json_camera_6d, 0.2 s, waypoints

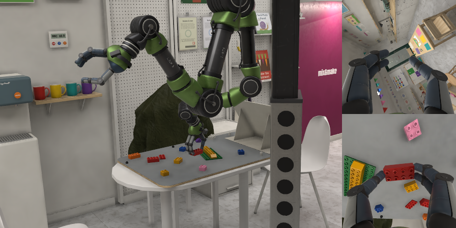R 134 189 2033, 4 98 19, -74 16 -66, 58, tips 0 -37 145, 12 38 147, -12 38 146. L -272 -134 1210, -94 33 5, 30 91 -30, 43, tips 0 30 145, 12 -29 146, -12 -29 146. Base. Camera 1422, -4 -98 -20
{"right": {"position": [0.134, 0.189, 2.033], "rotation": [0.674, 0.113, -0.730, -0.737, 0.159, -0.657], "gripper": 0.058, "thumb": [0.000, -0.037, 0.145], "index": [0.012, 0.038, 0.147], "middle": [-0.012, 0.038, 0.146]}, "left": {"position": [-0.272, -0.134, 1.210], "rotation": [0.145, 0.265, 0.953, 0.302, 0.906, -0.297], "gripper": 0.043, "thumb": [0.000, 0.030, 0.145], "index": [0.012, -0.029, 0.146], "middle": [-0.012, -0.029, 0.146]}, "base": [0.000, 0.000, 0.000]}

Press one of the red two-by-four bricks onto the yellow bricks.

{"right": {"position": [0.170, 0.180, 2.079], "rotation": [0.514, 0.155, -0.843, -0.857, 0.138, -0.497], "gripper": 0.044, "thumb": [0.000, -0.023, 0.142], "index": [0.012, 0.025, 0.145], "middle": [-0.012, 0.027, 0.144]}, "left": {"position": [-0.272, -0.134, 1.210], "rotation": [0.145, 0.265, 0.953, 0.302, 0.906, -0.298], "gripper": 0.043, "thumb": [0.000, 0.030, 0.146], "index": [0.012, -0.030, 0.146], "middle": [-0.012, -0.030, 0.146]}, "base": [0.000, 0.000, 0.000]}
